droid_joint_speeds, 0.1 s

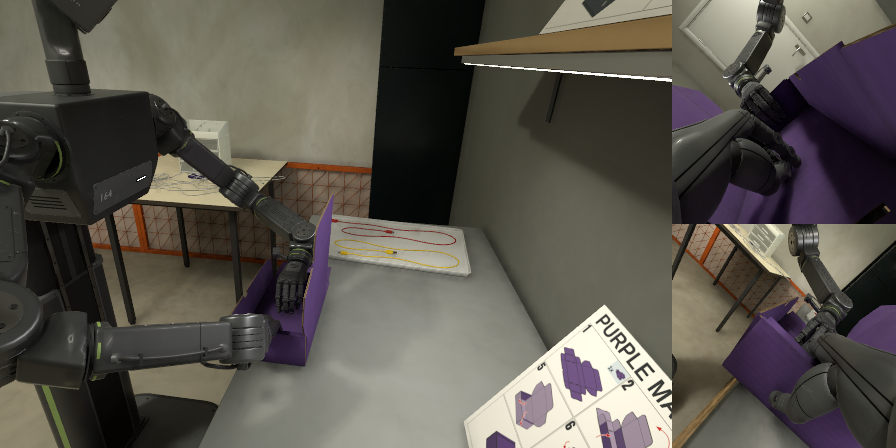R joints 50 51 -77 89 120 -53 -83, 443 -141 850, -3 25 -97, -9 96 25, 4, tips 13 32 103, 17 50 104, 4 49 103, -10 52 101, -23 52 91. L joints 34 31 -56 79 112 -55 -86, 453 22 832, -2 -48 -88, 6 88 -48, 0, tips 11 -42 99, 21 -41 105, 3 -42 104, -10 -42 102, -23 -44 92. Torso joints 772. Base. Camera 655 -718 1392, -10 91 -40, 99 12 3

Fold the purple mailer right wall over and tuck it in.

[0.00, 0.00, 0.00, 0.00, 0.00, 0.00, 0.00, 1.00, 0.000, 0.000, 0.000, 0.000, 0.000, 0.000, 0.000, 0.000, 0.000, 0.000, 0.000, 0.000, 0.000, 0.000, 0.000, 0.00, 0.00, 0.00, 0.00, 0.00, 0.00, 0.00, 1.00, 0.000, 0.000, 0.000, 0.000, 0.000, 0.000, 0.000, 0.000, 0.000, 0.000, 0.000, 0.000, 0.000, 0.000, 0.000, 0.000, 0.000, 0.000, 0.00]
